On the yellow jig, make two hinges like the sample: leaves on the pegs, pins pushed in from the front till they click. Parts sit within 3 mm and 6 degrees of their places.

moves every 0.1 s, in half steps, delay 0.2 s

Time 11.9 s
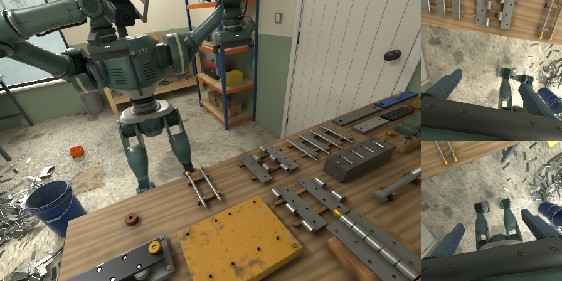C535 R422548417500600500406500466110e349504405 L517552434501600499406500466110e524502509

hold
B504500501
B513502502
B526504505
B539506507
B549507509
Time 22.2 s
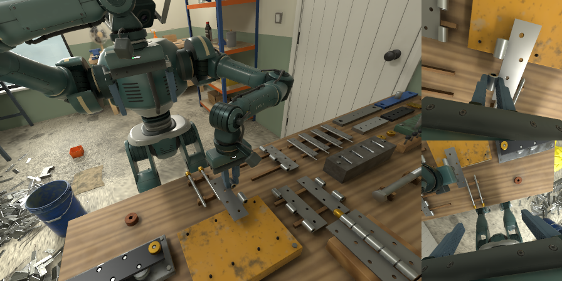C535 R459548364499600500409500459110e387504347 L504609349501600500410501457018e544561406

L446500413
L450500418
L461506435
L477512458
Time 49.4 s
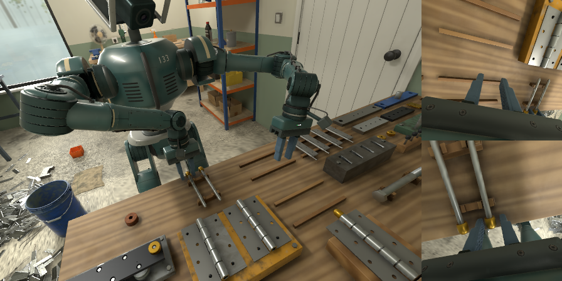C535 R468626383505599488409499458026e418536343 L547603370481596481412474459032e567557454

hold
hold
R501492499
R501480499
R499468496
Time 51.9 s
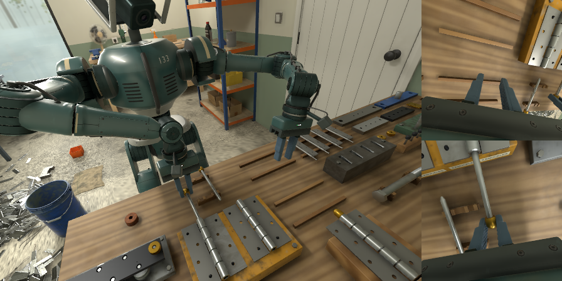C535 R471619356505599487409500458018e405532339 L547603370481596481412474459032e567557454

R509498483
R503498494
hold
hold
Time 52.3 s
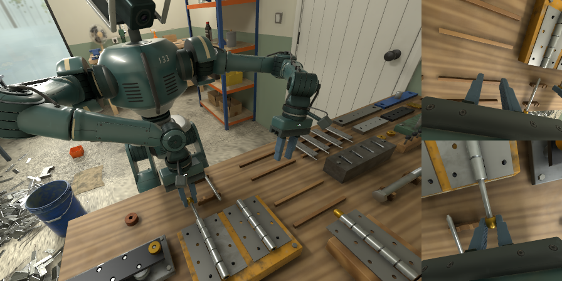C535 R474619349505599488409500458018e405534338 L547603370481596481412474459032e567557454

R502498496499500499510
R502498496499500499506
hold
hold
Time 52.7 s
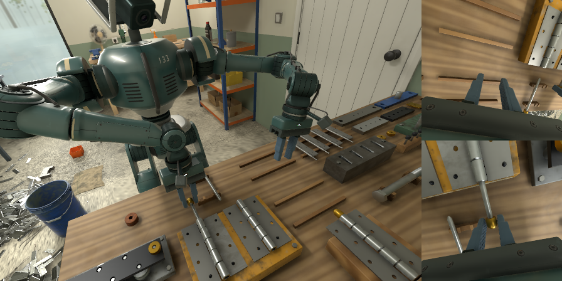C535 R474619348506599487409500458027e405534338 L547603370481596481412474459032e567557454

R498502507
R494504514
R492506521
R491506522
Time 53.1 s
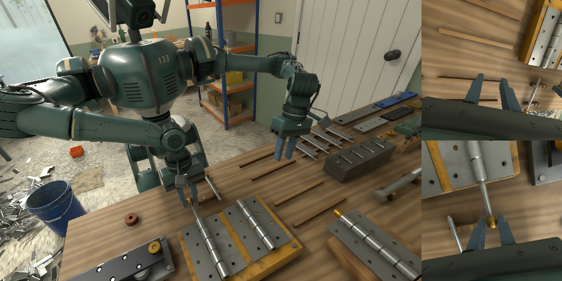C535 R474619349506599487409500458024e405534338 L547603370481596481412474459032e567557454

R492506518e504496502
Re504496502
hold
R500500500
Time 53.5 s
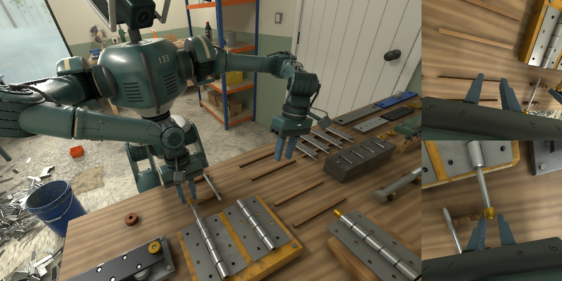C535 R472620353506599487409500458024e405533338 L547603370481596481412474459032e567557454

R500500500501500501476
hold
hold
hold
hold
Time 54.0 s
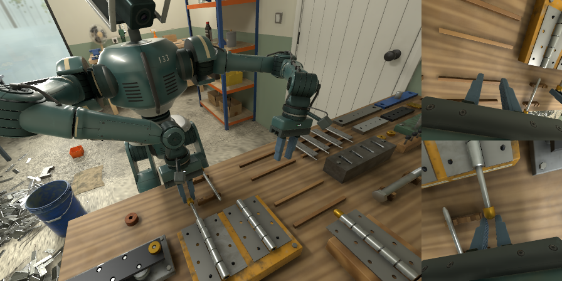C535 R472620353505599487409499458010e405533339 L547603370481596481412474459032e567557454

hold
R503500494
R508500482
R515500467
